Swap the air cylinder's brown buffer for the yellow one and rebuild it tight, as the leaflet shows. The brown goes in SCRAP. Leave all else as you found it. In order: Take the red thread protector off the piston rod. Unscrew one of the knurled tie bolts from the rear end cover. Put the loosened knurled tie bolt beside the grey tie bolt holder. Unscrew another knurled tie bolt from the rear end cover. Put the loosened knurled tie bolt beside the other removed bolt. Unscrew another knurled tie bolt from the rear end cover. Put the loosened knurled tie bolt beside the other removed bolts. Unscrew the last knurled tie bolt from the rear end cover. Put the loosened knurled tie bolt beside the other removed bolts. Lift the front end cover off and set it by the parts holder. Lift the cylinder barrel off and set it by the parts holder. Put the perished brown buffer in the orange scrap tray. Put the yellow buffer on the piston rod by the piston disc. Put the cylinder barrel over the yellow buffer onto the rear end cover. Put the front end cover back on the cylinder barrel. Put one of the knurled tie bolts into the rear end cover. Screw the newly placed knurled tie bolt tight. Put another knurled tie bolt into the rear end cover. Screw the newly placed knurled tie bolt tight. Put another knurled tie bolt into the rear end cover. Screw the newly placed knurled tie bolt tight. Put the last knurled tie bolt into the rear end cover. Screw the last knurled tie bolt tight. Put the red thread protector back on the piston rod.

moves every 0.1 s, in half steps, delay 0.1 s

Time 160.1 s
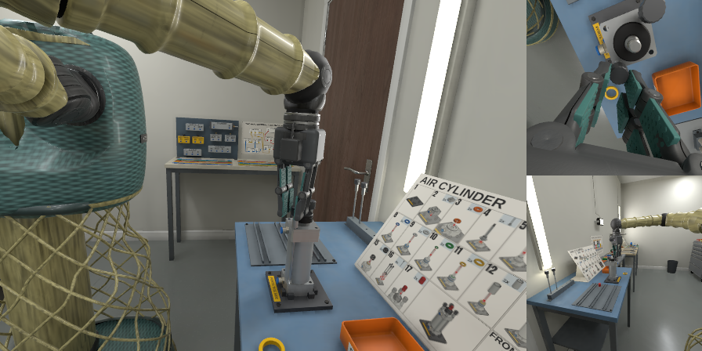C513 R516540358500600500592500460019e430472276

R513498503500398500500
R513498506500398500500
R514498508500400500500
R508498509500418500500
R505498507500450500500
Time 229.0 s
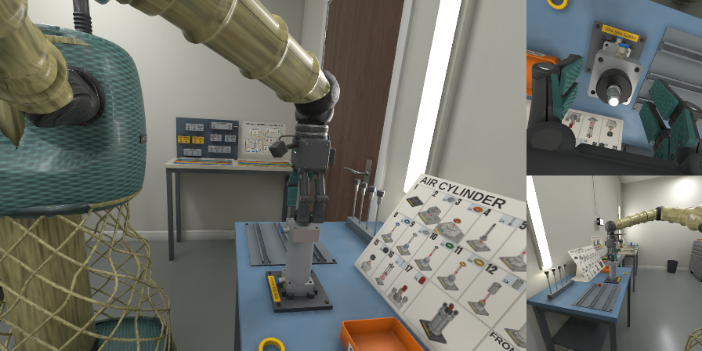C513 R523544368500600500488500599078e441460285

R502538501
R500538500
R499530502
R499520502
R499510502
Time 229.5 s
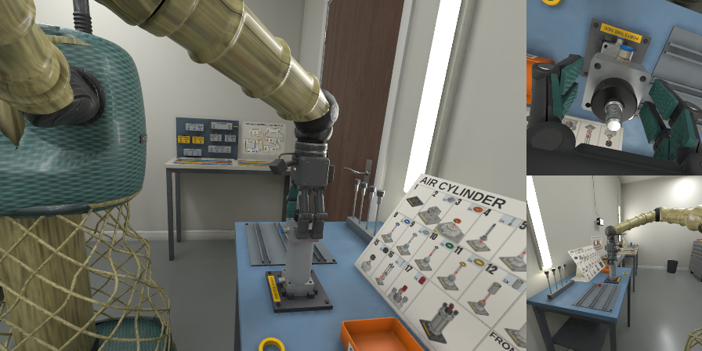C513 R523553369500600500487500599078e444461286

hold
hold
R499498502500500500474
hold
hold
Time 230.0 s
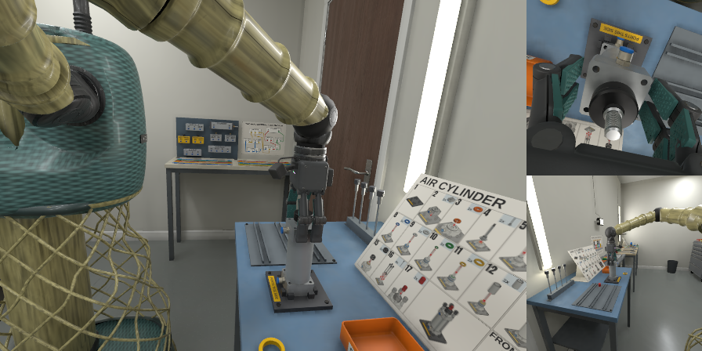C513 R523554369500600500487500599071e444462286

hold
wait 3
R500500500500500500490
hold
hold
hold
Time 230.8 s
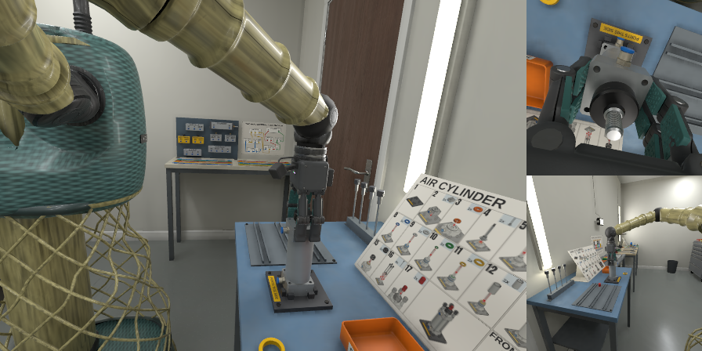C513 R523554369500600500487500599059e444462286

hold
R500484503
R500464503
R499436502
R499414502
R499400504
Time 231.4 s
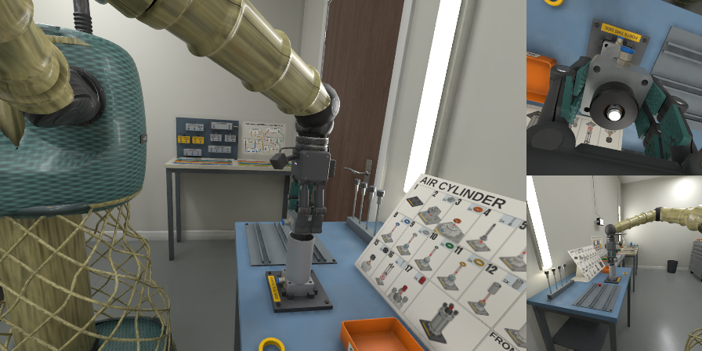C513 R523545368500600500487500599059e441459285

R499398514
R498424547
R500452581
R501478602
R499492611
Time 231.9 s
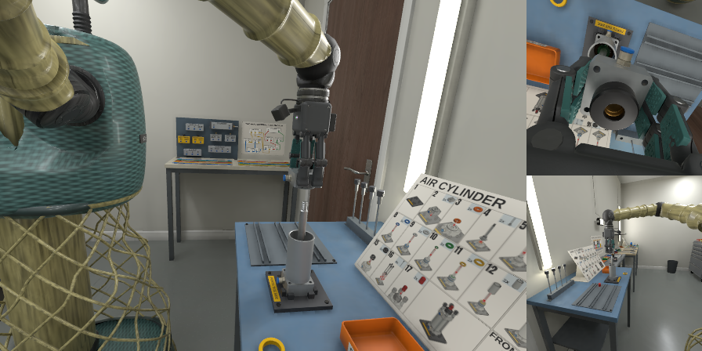C513 R523526378500600500487500599059e444450290

R497498610
R497500607
R498504606
R498512606
R498538590500502500500
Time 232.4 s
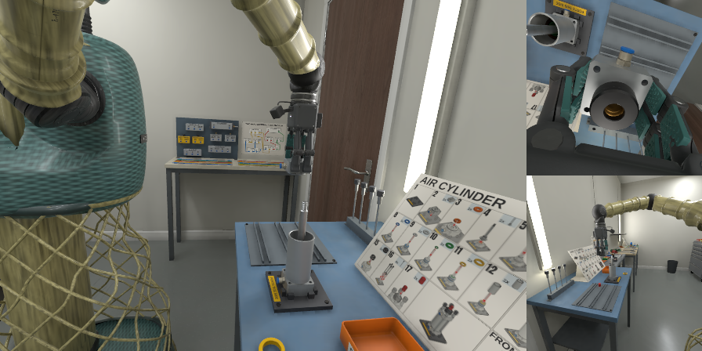C513 R523526407500600500487500599059e461439309

R498566570
R500590538503500500500
R500602513
R499604502
R498604499
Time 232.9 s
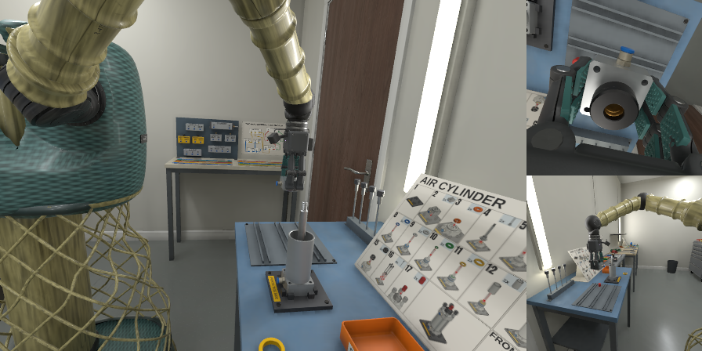C513 R523546422499600500487500599059e474442324

R499606502
R500604500e529554512
R500590497
R500576497
R498554499
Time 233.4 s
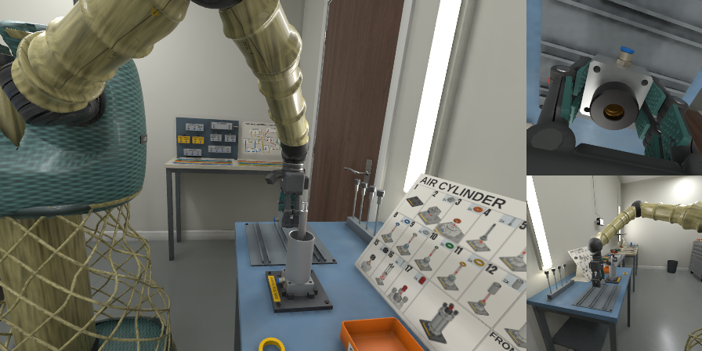C513 R523574422500600500487500599059e483455328

R497534500
R499520502
R500516500
R500508500
hold
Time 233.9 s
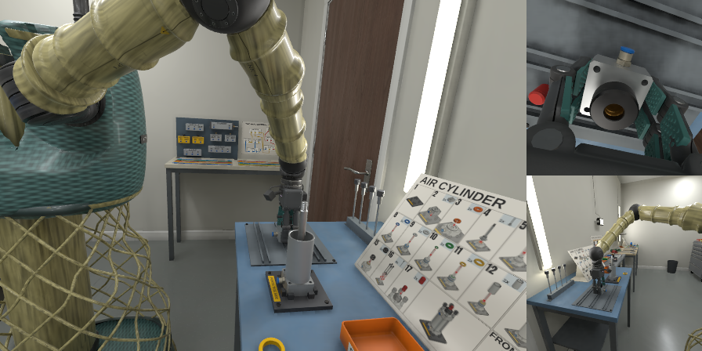C513 R523584422500600500487500599059e486460330

hold
R500504500500500500518
hold
hold
hold
R499488502
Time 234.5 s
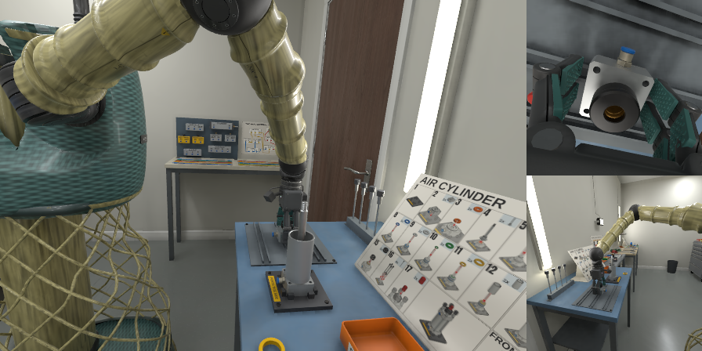C513 R523585422500600500487500599077e486461330

R499468502
R500440500
R498414499
R500396500
R499392502
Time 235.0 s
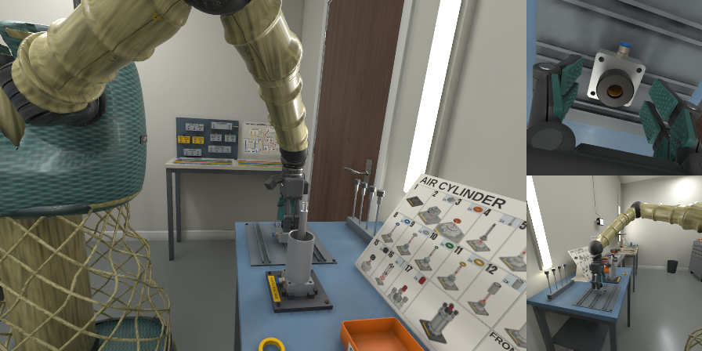C513 R523572422500600500487500599077e482454327

R500390500
R501390493
R500394477
R499402456
R500426432
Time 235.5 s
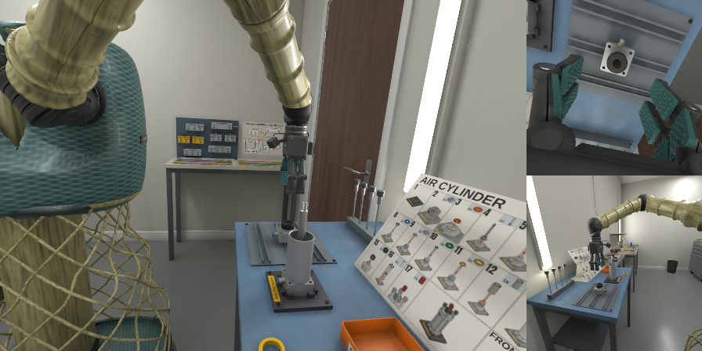C513 R523543420501600500487500599077e472442320

R503450408
R502474394
R501490389
R501498389
R501500389
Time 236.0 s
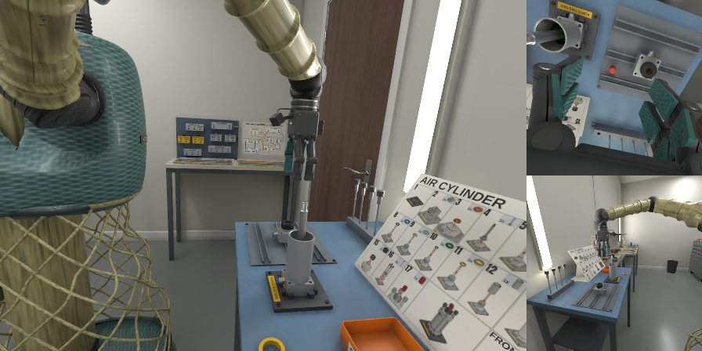C513 R523530395500600501487499599077e455445301

R502514394
R500538406
R501568434
R501594470
R501600496
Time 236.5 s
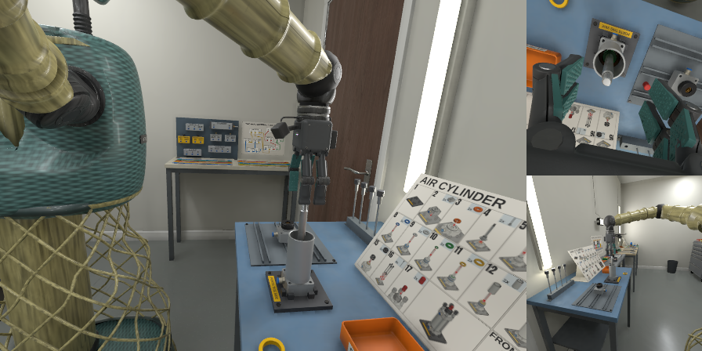C513 R523541369500600501487499599077e442458286

R499588502
R499562502
R497542500e508520499
R499524502e506514499
hold
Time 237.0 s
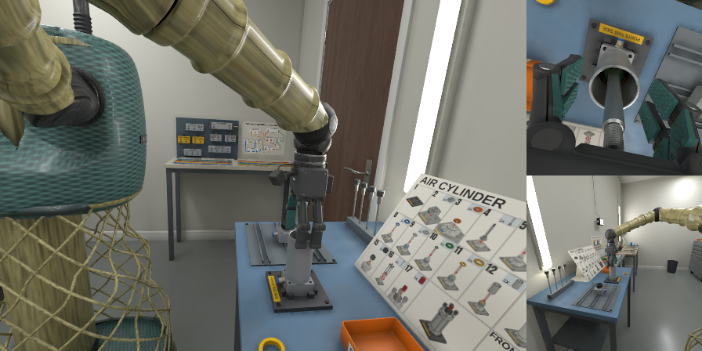C513 R523559368500600500487500599077e446463287

hold
R499496502500500500470
hold
hold
hold
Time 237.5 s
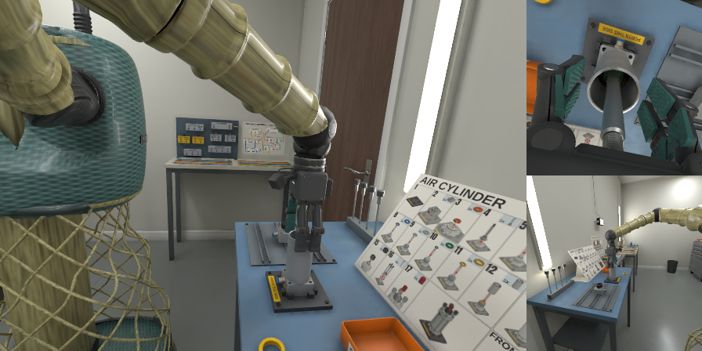C513 R523560369500600500487500599064e446463287

R499500502
hold
hold
R499500502500500500490
hold
hold
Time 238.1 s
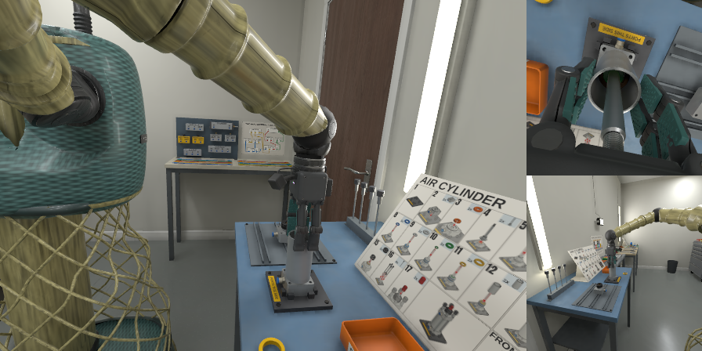C513 R523560369500600500487500599053e446463287

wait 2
R499480502
R499460502
R499446502
R499438502
R502424501
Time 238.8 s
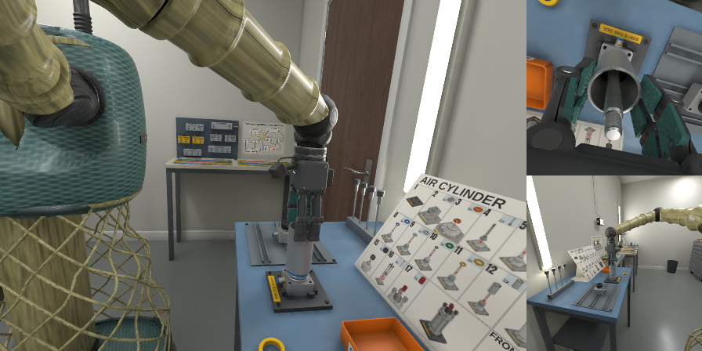C513 R523551369500600500487500599053e443460286

R502412501
R499402502
R499396502
R499392502
R498394506
